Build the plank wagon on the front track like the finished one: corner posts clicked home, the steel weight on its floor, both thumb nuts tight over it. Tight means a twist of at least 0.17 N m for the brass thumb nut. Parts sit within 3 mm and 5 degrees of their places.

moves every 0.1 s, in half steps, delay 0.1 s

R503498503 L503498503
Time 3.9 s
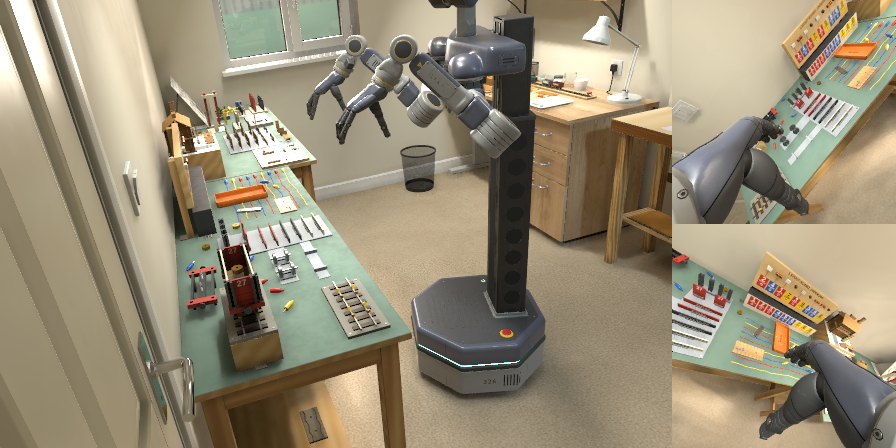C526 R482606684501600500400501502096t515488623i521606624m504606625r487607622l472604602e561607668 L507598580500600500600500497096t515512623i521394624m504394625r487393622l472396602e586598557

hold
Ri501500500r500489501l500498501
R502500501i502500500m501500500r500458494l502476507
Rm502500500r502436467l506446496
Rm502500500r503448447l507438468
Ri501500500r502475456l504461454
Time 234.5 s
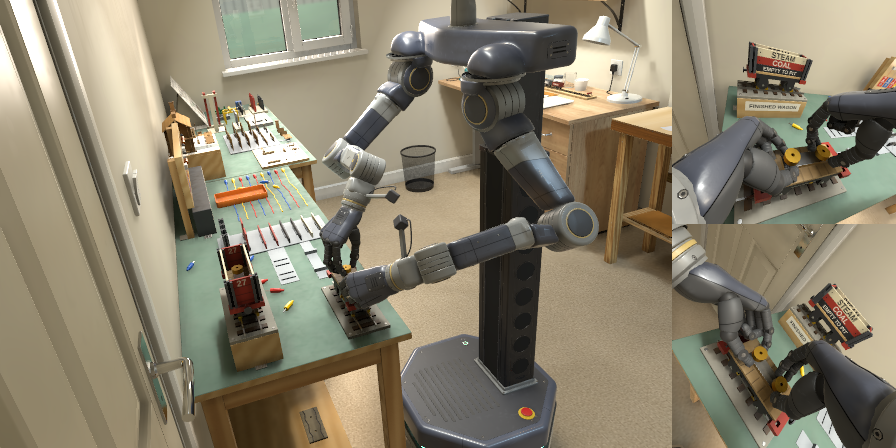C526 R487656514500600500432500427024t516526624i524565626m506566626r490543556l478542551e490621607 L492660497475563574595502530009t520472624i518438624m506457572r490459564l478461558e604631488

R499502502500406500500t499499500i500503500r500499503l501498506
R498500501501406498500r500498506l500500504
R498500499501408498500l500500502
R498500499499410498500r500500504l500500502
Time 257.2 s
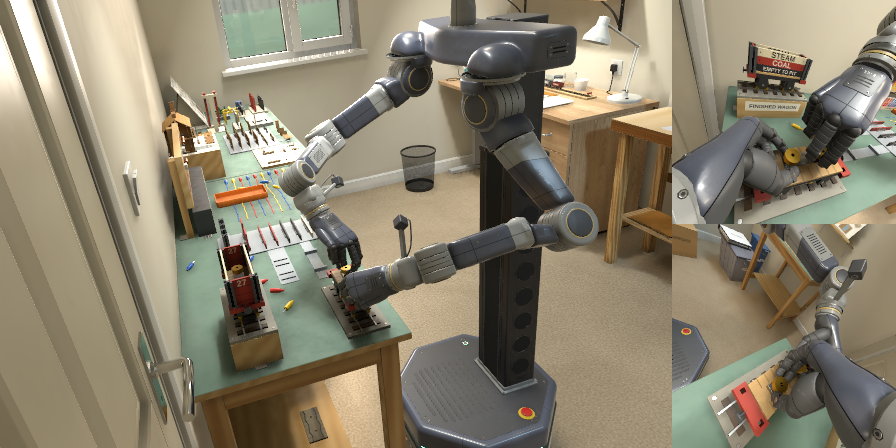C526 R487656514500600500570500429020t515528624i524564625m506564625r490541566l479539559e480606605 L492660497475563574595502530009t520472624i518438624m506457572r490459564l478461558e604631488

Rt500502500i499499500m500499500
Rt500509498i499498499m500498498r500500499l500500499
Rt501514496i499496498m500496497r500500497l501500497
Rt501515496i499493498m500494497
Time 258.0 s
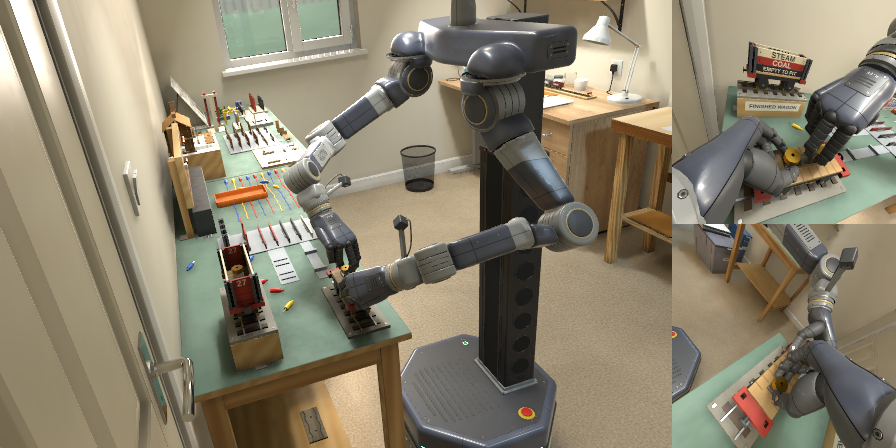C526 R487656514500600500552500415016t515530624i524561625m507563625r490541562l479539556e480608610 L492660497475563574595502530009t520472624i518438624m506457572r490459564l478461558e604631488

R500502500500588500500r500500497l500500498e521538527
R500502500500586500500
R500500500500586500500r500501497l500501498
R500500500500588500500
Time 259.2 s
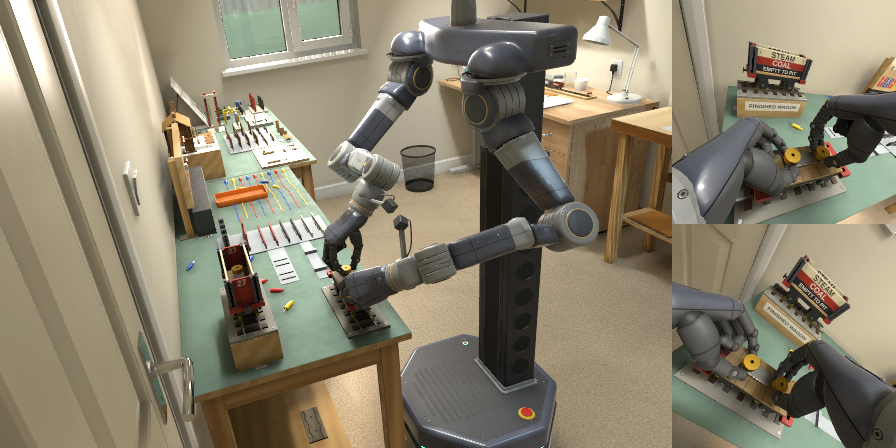C526 R487656514499600500405499467016t515530624i524561625m506563625r490542556l478542551e494621598 L492660497475563574595502530009t520472624i518438624m506457572r490459564l478461558e604631488

R498500501501488498500t501509498i499495499m500495498e489496509
R498500501501472498500t500503500i500499500m500498500
R499500502500446500500t500499500i500501500m500501500
R499502502500422500500t499498500i500502500m500503500e474498565
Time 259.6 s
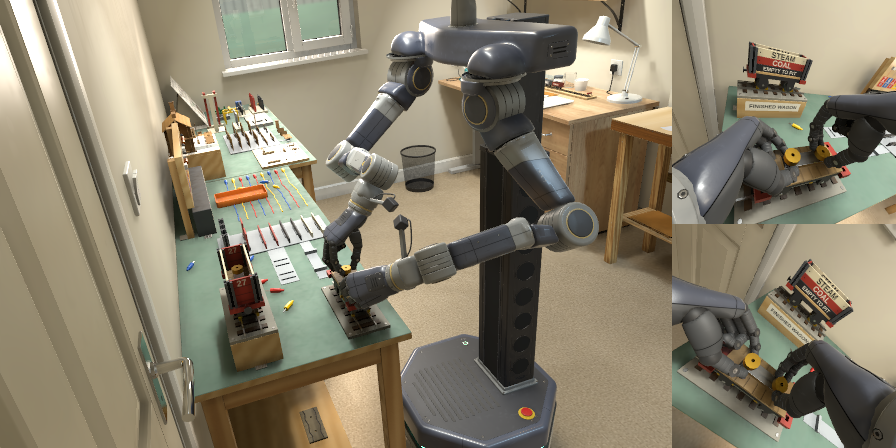C526 R487656514500600500409500459017t515529625i524561626m506562625r490543556l478542551e493621600 L492660497475563574595502530009t520472624i518438624m506457572r490459564l478461558e604631488

R499502502500410500500t499497500i500503500m500504500
R499500502500408500500t499496500i500505500m500505500r500500501l500500501
R502500501500408500500i500506499m500504500r500499502l500499501
R500500500500408500500t500498500m500503500r500498506l501498505e466464530
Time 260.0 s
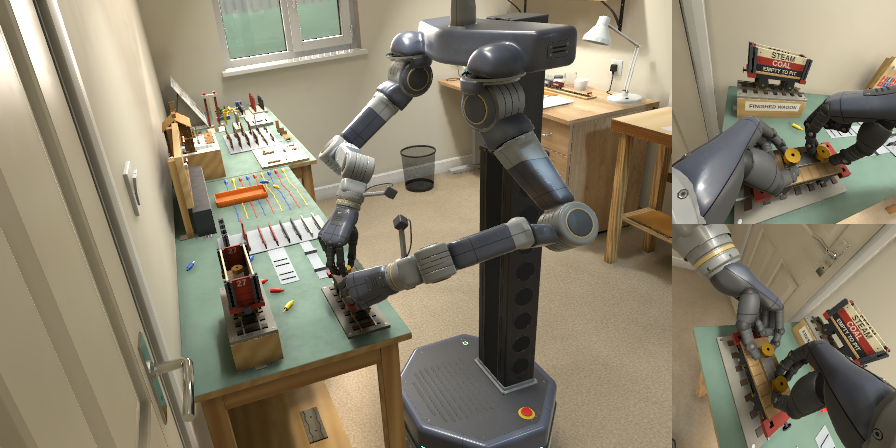C526 R487657514499600500451500413024t515526625i524565626m506566625r490543556l478542551e487619613 L492660497475563574595502530009t520472624i518438624m506457572r490459564l478461558e604631488

R498500499499410498500i500502500r500499504l501497505
R496498499499412498500r500499507l501499505
R498498499499410498500l500500503
R500500500498412499500r500499504l500500503
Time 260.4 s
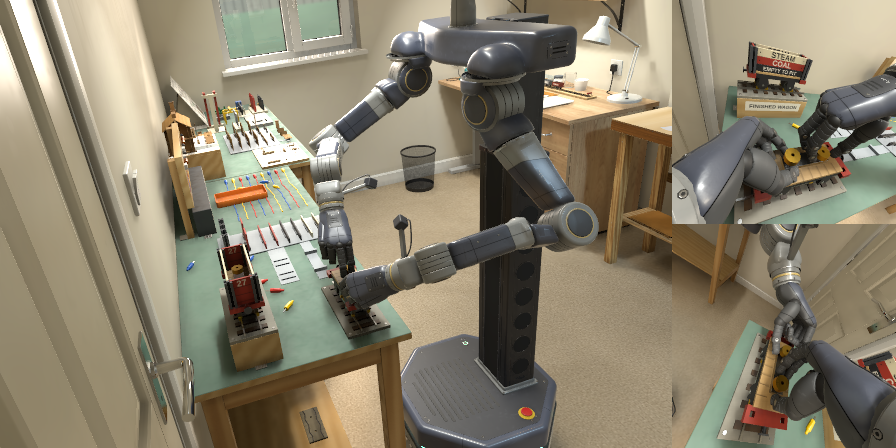C526 R487657514499600501516501401030t514524625i524570625m506569625r490541561l478539556e481612616 L492660497475563574595502530009t520472624i518438624m506457572r490459564l478461558e604631488

R499498498498428499500r500500502
R499498498498452499500
R500500500500474500500l501500501
hold
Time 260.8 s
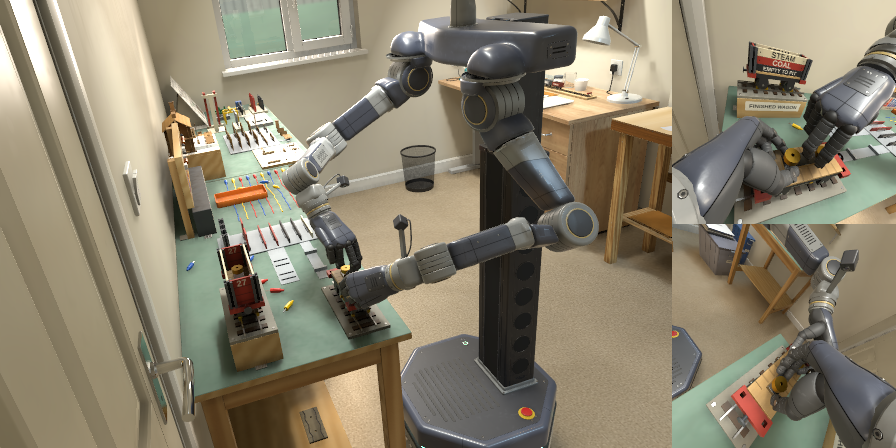C526 R487656514500600500564500423030t514524625i524569625m506569625r490540566l478539559e481608607 L492660497475563574595502530009t520472624i518438624m506457572r490459564l478461558e604631488

hold
hold
Rt501506500i500495500m500495500
hold
Rt500506500i500494500m500495500
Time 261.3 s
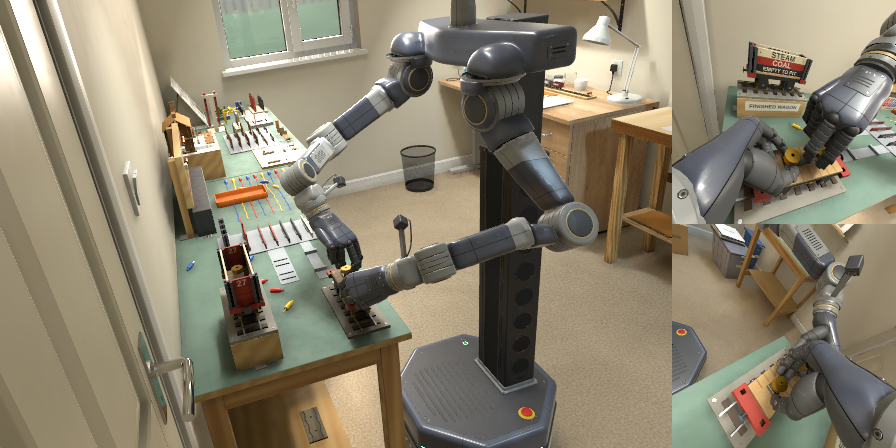C526 R487656514500600500567500426028t515525625i524568626m506569625r490540566l479539560e481608606 L492660497475563574595502530009t520472624i518438624m506457572r490459564l478461558e604631488

Rt500505500i500494500m500495500
Rt500500499i500494500m500495500
Rt500502499i499498499m500499499
Rt501511497i499495498m500497498r500500499l500500499
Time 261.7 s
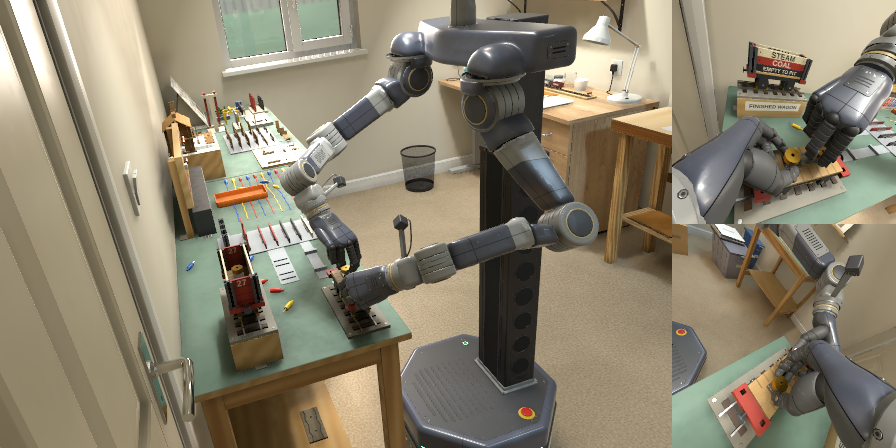C526 R487656514500600500567500426019t515529625i525563626m506562626r490540566l479539560e481608606 L492660497475563574595502530009t520472624i518438624m506457572r490459564l478461558e604631488

Rt502522493i498491496m500493496r500500497l500500497
Rt503528490i498487495m500489495
Rt503526490r500500497
R500500500500514500500i497486496r500500497l501501498
R502500501500544500500l501501498e497510537
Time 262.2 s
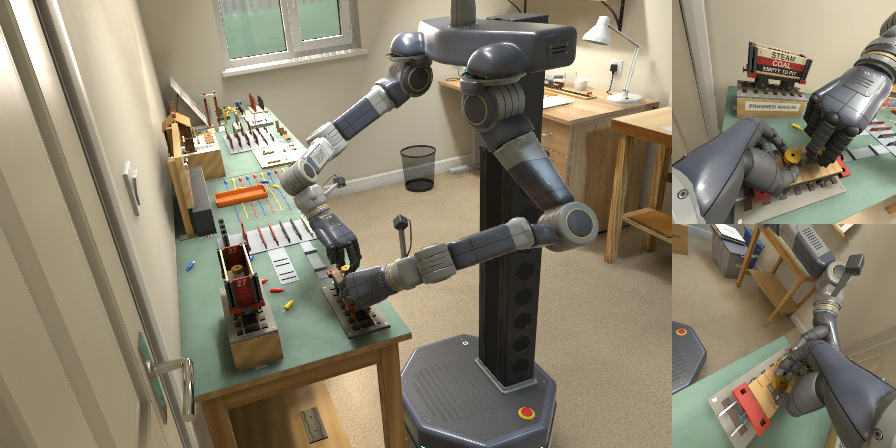C526 R487657514500600500567500426015t514532624i524563625m507562625r490540563l479539557e481608606 L492660497475563574595502530009t520472624i518438624m506457572r490459564l478461558e604631488

R502500501500568500500r500500497l501501498
R500500500498576499500t505525491m499489495r500500497l500500498
R500500500498576499500
R500500500500576500500i498487495r500501497l500500498
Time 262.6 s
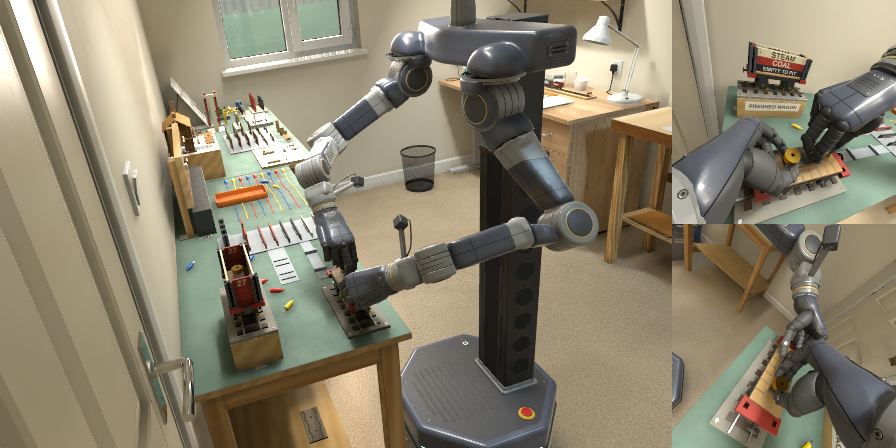C526 R487657514500600500529500404015t513532624i523562626m507562625r490540560l479540554e481611615 L492660497475563574595502530009t520472624i518438624m506457572r490459564l478461558e604631488

R500500500500576500500
R498500499500576500500e516520490
R498500499500574500500t508525490m499488495r500501499l500501499
R498500499500568500500
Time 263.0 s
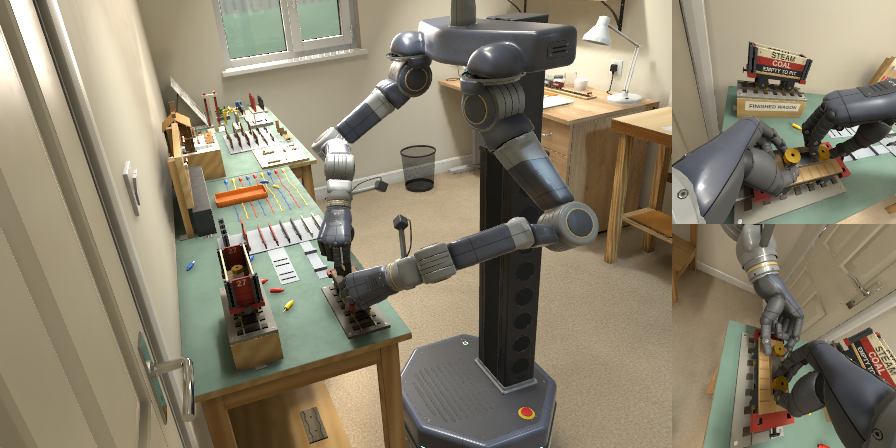C526 R487657514500600500473500404015t511532624i524562625m506563625r490541557l479540552e484615616 L492660497475563574595502530009t520472624i518438624m506457572r490459564l478461558e604631488

R496498499500562500500e517514465
R496498499500560500500t510525491r499501499l500501499
R496500499500560500500
R496500501500560500500e517500451
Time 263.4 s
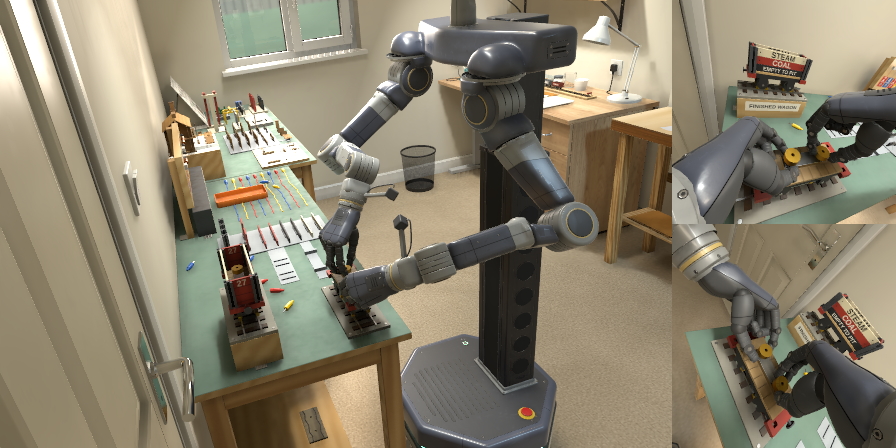C526 R487657514500600500432500427015t511532624i524561625m506563625r490542556l478541551e488619609 L492660497475563574595502530009t520472624i518438624m506457572r490459564l478461558e604631488

R496500501500560500500t512526490i498489496r500501500
R495500503502562501500
R494500505502550501500
R495500503500526500500
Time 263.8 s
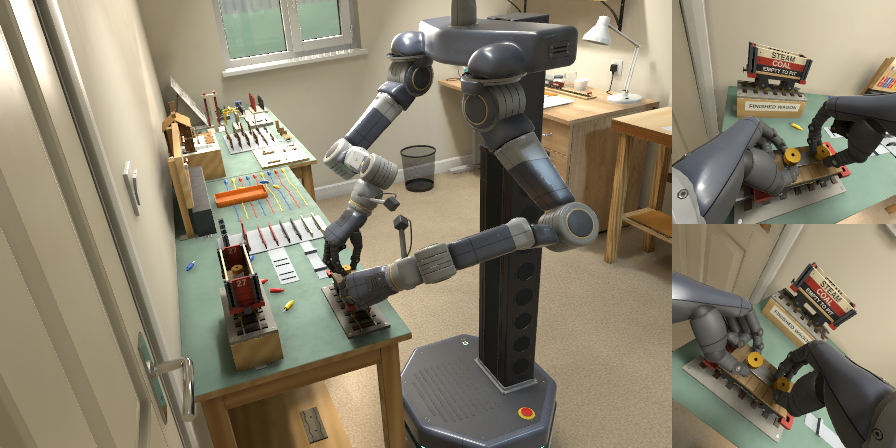C526 R488657513500600500407500463014t514532624i524559625m506564625r490543556l478542551e492620599 L492660497475563574595502530009t520471624i518438624m506457572r490459564l478461558e604631488

Rt508525491m500486494
R494500505
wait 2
R499500502500500500500
hold
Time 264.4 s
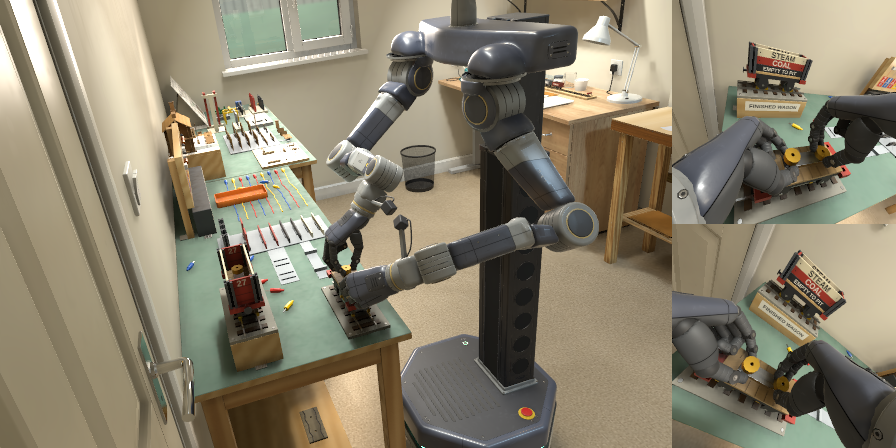C526 R488657513500600499403499474014t513532624i525559625m506564625r490543556l478542551e494620596 L492660497475563574595502530009t520471624i518438624m506457572r490459564l478461558e604631488

R498500501t510525490i497491497m499485494
hold
R499500502500500500500
hold
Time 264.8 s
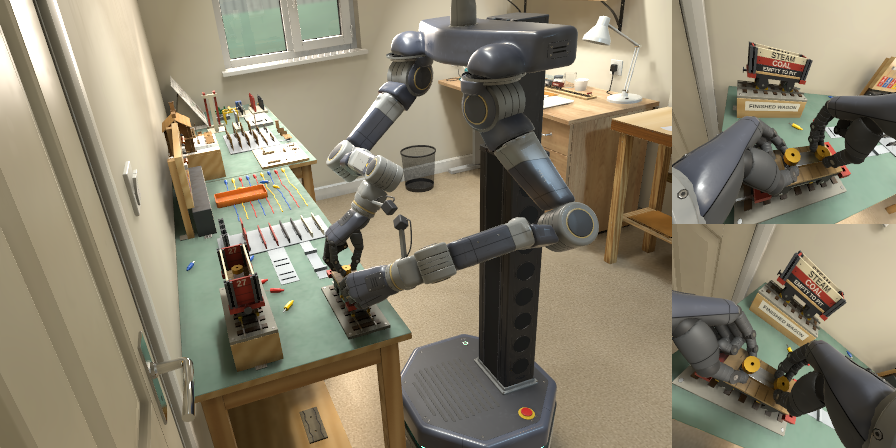C526 R488657513499600499404499474014t513532624i524560625m505564625r490543556l478542551e494620596 L492660497475563574595502530009t520471624i518438624m506457572r490459564l478461558e604631488

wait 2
Rt508519493i498493497m500488495
Rt503506498i499497499m500496498
Rt500499500i500501500m500501500
Rt500498500i500502500m500502500
Rt501497500i500504500m500503500
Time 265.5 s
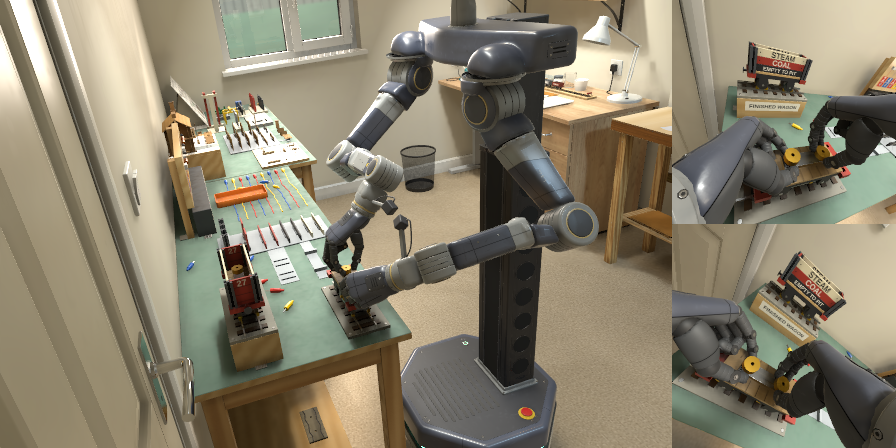C526 R488657513499600499404499473017t513531624i525561625m505565626r490543556l478542551e494620596 L492660497475563574595502530009t520471624i518438624m506457572r490459564l478461558e604631488

Rt501497500i500504500m500504500
Rt501494500i499507500m500505500r500498503l500498503
Rt501495500i499507500m501502500r500497504l500499503
Rt501497500i499504500r500499505l501498506
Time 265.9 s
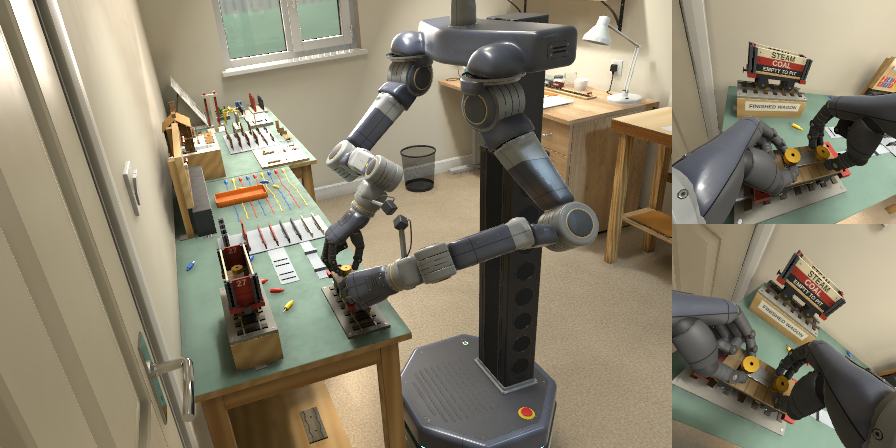C526 R488657514499600499404499474027t514526624i524567625m505570626r490542557l478541552e494620596 L492660497475563574595502530009t520472624i518438624m506457572r490459564l478461558e604631488

Rr500499503l501499504
Rt501500500i500499500l500500503
Rr500500502l500500502
Rr500500502
Rr500500502
Rr500500502l500500501
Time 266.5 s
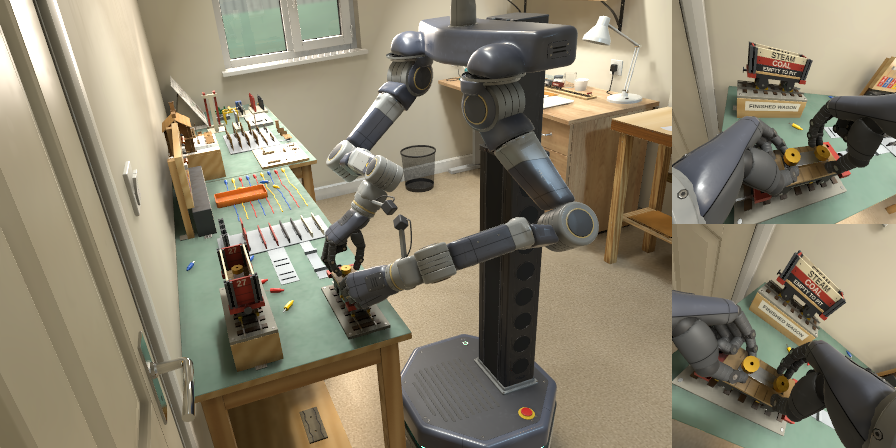C526 R488657513499600499404499474030t515524624i524569625m506570626r490540563l478540558e494620596 L492660497475563574595502530009t520472624i518438624m506457572r490459564l478461558e604631488

R498500499500498500500r500500502
R496500501502490499500r500500502
R493500504504474499500
R493500504502440499500r500500501l501499501
R497502503501408498500e469498576
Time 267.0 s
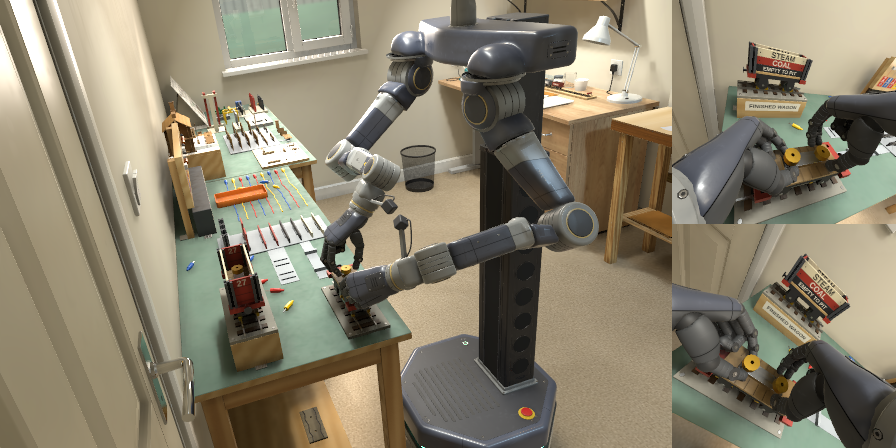C526 R487656514500600501407500464030t515524624i524569625m506570626r490540565l478540559e492619598 L492660497475563574595502530009t520472624i518438624m506457572r490459564l478461558e604631488

R499500502500394500500
R499498502498396499500
R498498499498422499500e473480542
R496500499498452499500
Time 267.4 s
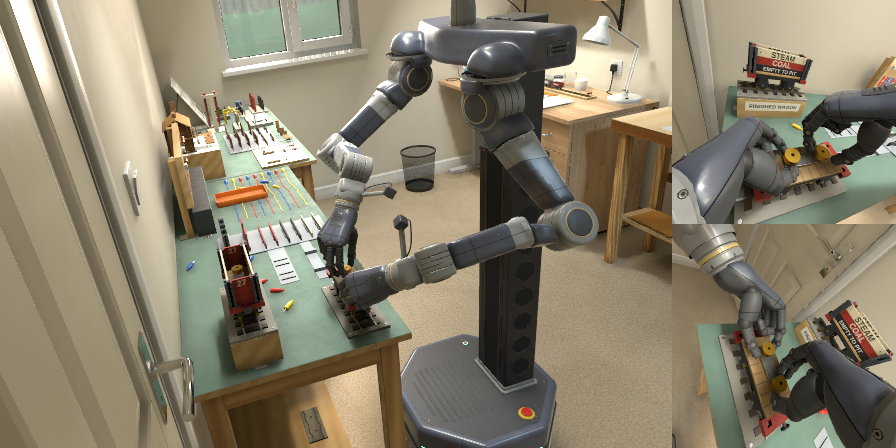C526 R487657514500600502454501411030t515524624i524569625m506570626r490540566l479539560e486618613 L492660497475563574595502530009t520472624i517438624m506457572r490459564l478461558e604631488

R498500499500476500500
hold
hold
hold
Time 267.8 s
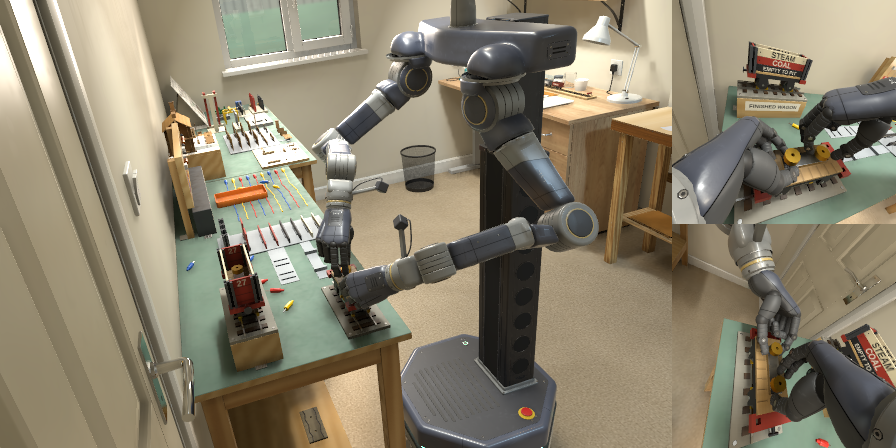C526 R486656514499600501476501403030t515524624i524569625m506570626r490540566l479539560e483615616 L492660497475563574595502530009t520472624i518438624m506457572r490459564l478461558e604631488

R502502501499500498500
R504502499497500497500
hold
hold
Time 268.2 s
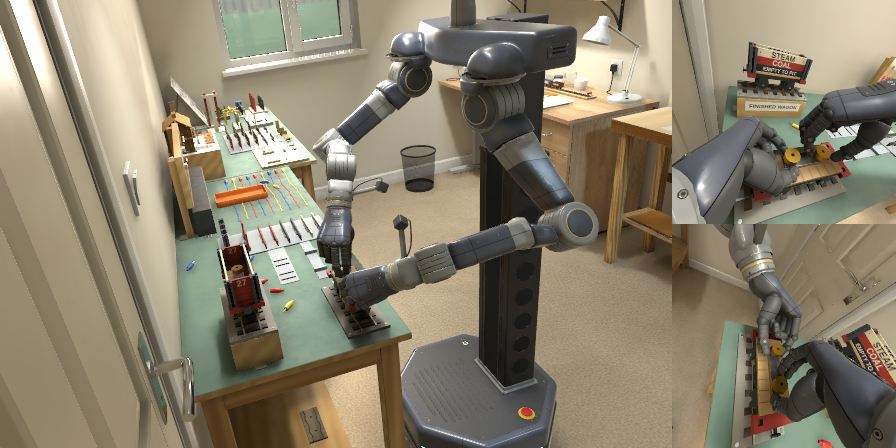C526 R487657514500600500476500403030t515524624i524569625m506570626r490540566l479539560e484616616 L492660497475563574595502530009t520472624i518438624m506457572r490459564l478461558e604631488

hold
Rt500504500i500496500m500494499
hold
Rt500504500i500496500m500495500
Rt500504500i500496500m500496500
Ri500496500m500496500
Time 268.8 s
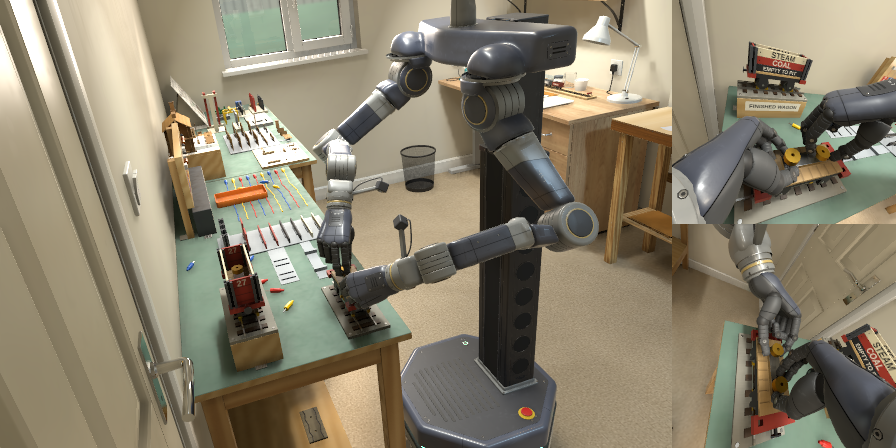C526 R487657514500600500476500403022t515528624i524565625m506565625r490540566l479539560e484616616 L492660497475563574595502530009t520472624i518438624m506457572r490459564l478461558e604631488

Rt500499500i500496500m500499500
Ri500498500
Rt501509498i499497499m500495498r500500499l500500499
Rt502519494i499493497m500491496r500500497l500500497
Ri499492497l501500497
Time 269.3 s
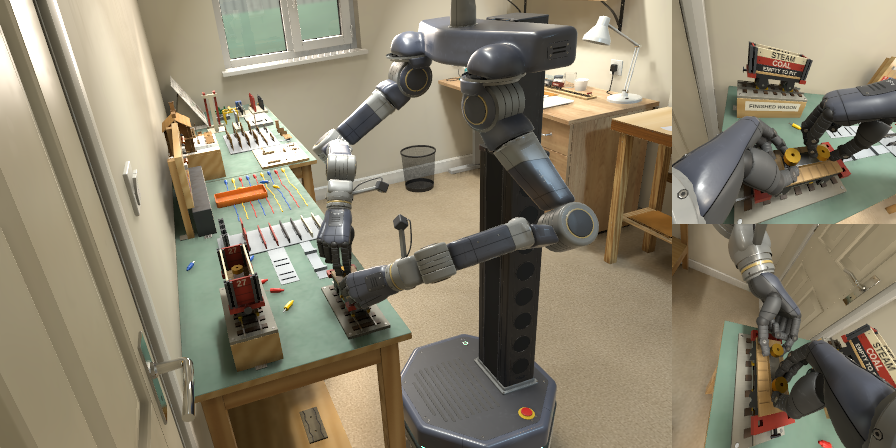C526 R487657514500600500476500403018t515529624i524562625m506563625r490540566l479539559e484616616 L492660497475563574595502530009t520472624i518438624m506457572r490459564l478461558e604631488

R500500500500506500500t501517495m499491497r500500497
R500498500500518500500r500500497l501501497
R500498500500534500500
R500500500500548500500r500500497
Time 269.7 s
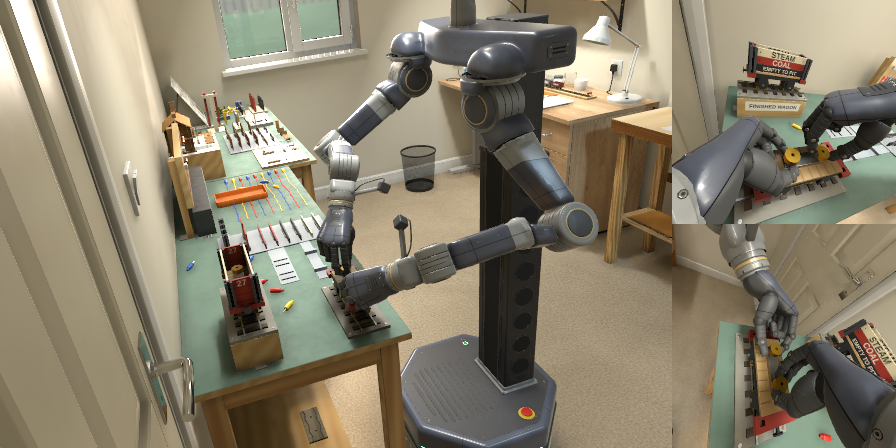C526 R487657514500600500466500406015t514531624i524561625m506562625r490540562l479540555e484617616 L492660497475563574595502530009t520472624i518438624m506457572r490459564l478461558e604631488

R498500499500556500500t503516495r500500497l500500498e515510471
R498500499500560500500t505518494i498491497m500490495l500500498
R498500501500560500500t508521493i497490497m500489495r500501497l500500498
R500500500500558500500t509523492i497489497m500489495l500501498
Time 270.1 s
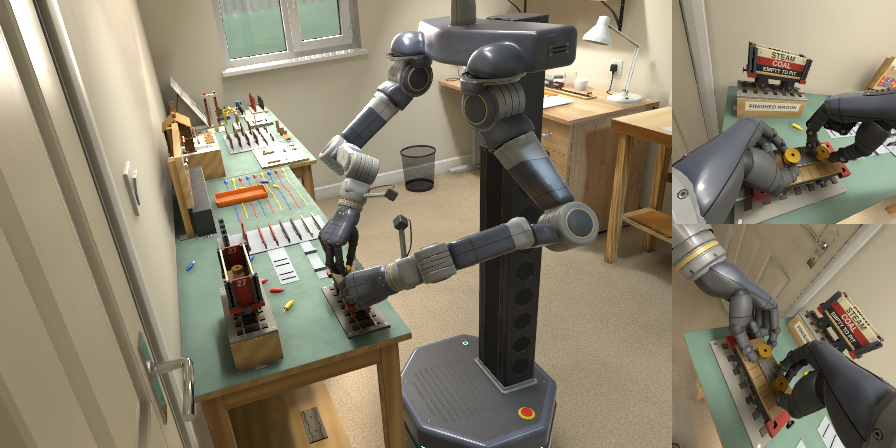C526 R487657514500600500431500428015t510531623i525561625m506561625r490540559l479540553e488620610 L492660497475563574595502530009t520472624i518438624m506457572r490459564l478461558e604631488

R500500500500558500500t510523492i497489496e515498448
R501500498500560500500t512523492r499501499
R501498498500546500500t513523492l500501499
R501498498500522500500t516523492r499501499
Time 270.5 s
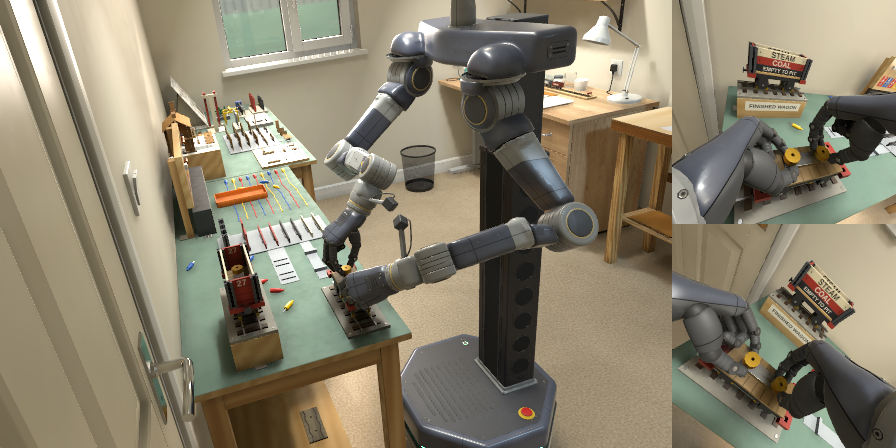C526 R487657514500600499407500463013t507532623i524561625m506560624r490541557l479541551e492620600 L492660497475563574595502530009t520472624i518438624m506457572r490459564l478461558e604631488

hold
Rt517523492i497488496r500502499
Rt518523491
hold
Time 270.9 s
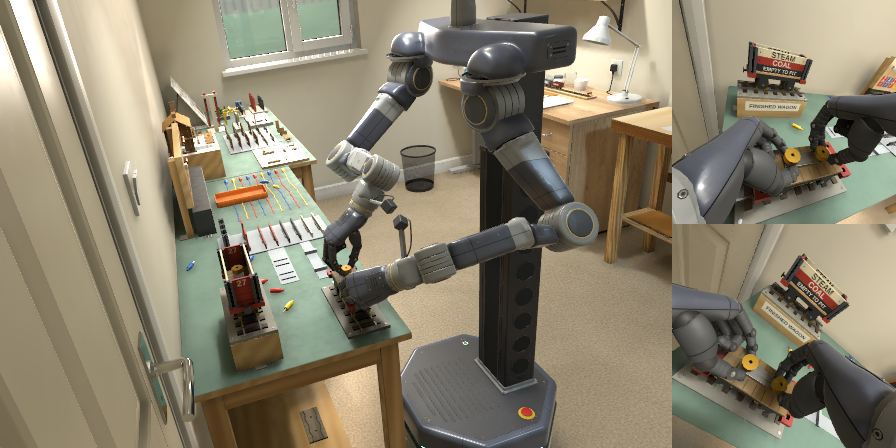C526 R487657514500600499405499468013t507532623i524561625m506560624r490543556l478542551e493620598 L492660497475563574595502530009t520472624i517438624m506457572r490459564l478461558e604631488

Rt519524491i497487495
Rt510512497i498493498m500495498
Rt499500500i500499500m500499500
Rt500498500i500501500m500502500
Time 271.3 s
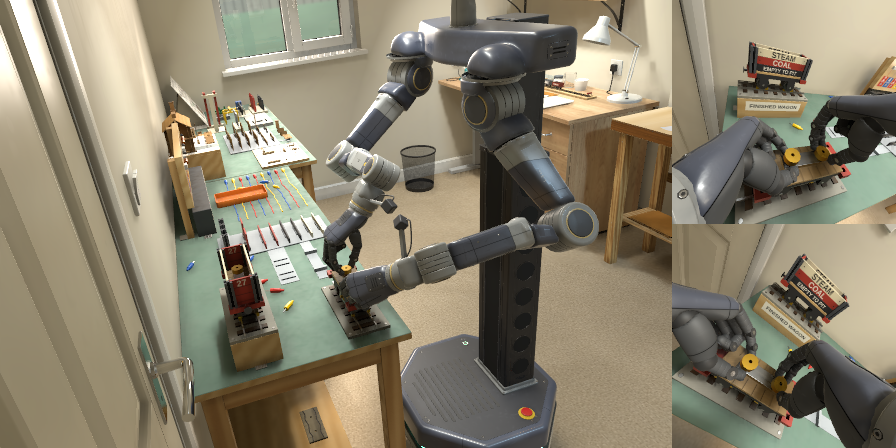C526 R487657514500600499405499468013t508532623i524561625m506560625r490543556l478542550e493620598 L492660497475563574595502530009t520472624i517438624m506457572r490459564l478461558e604631488

Rt500497500i500503500m500503500
Rt501497500i500504500m500504500
Rt504495500i500506500m500507500r500498502l500499501
Rt507495501m500507500r500497504l500499503
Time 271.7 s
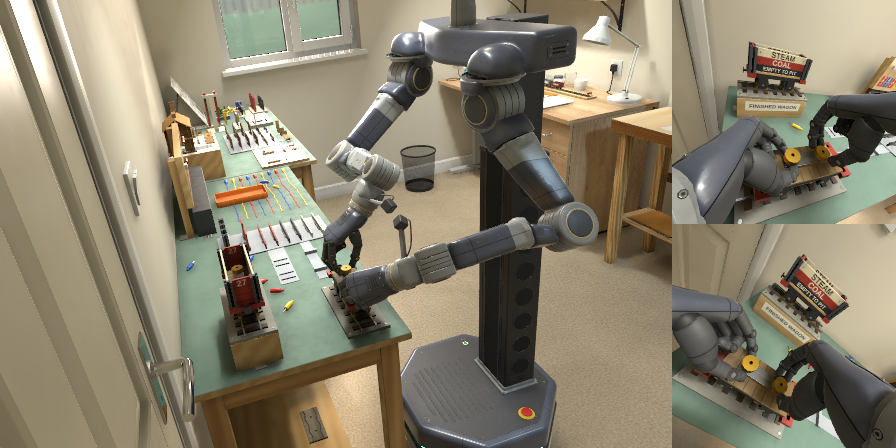C526 R487656514500600499405499468021t507528623i524565625m506564625r490543556l478542550e493620598 L492660497475563574595502530009t520472624i517438624m506457572r490459564l478461558e604631488

Rr500498507l501497504
R499502502t504499501m500502501r500500505l501499506
Rt502500500r500500503l501499503
Rt502501500r500500502l500500502
